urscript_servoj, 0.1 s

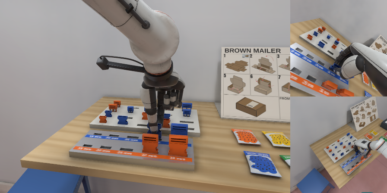R joints 43 7 115 37 36 -80, 541 -309 66, 7 -1 -100, 99 -13 7, 8, tips 22 52 176, 34 80 178, 9 81 177, -14 60 79, -31 60 72. Torso joints 345. Base. Camera 3 -318 318, 95 7 -30, 7 -100 -1
servoj([0.7522, 0.1220, 2.0054, 0.6457, 0.6339, -1.3891])
rq_move(241)
set_thumb([0.022, 0.052, 0.176])
set_index([0.034, 0.080, 0.178])
set_middle([0.009, 0.081, 0.177])
set_ring([-0.014, 0.060, 0.079])
set_little([-0.031, 0.060, 0.072])
set_torso([0.345])
set_base([0.000, 0.000, 0.0000])

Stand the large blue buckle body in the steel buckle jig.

servoj([0.7520, 0.1223, 2.0094, 0.6508, 0.6302, -1.3934])
rq_move(255)
set_thumb([0.023, 0.064, 0.173])
set_index([0.033, 0.075, 0.176])
set_middle([0.008, 0.076, 0.176])
set_ring([-0.015, 0.061, 0.079])
set_little([-0.030, 0.060, 0.072])
